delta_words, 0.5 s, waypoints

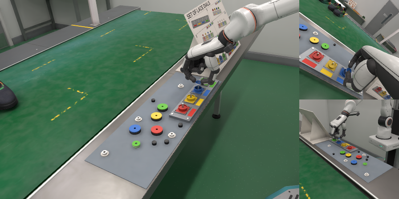R 158 503 871, -4 100 3, -85 -4 52, 7, tips 24 45 155, 25 84 157, 9 62 97, -14 58 86, -30 57 78. Camera 551, -3 55 84, 100 6 0

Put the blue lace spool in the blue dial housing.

R left 1 down 2 near 1 close 7t500503499i500497498m500500500r500500500l500500501
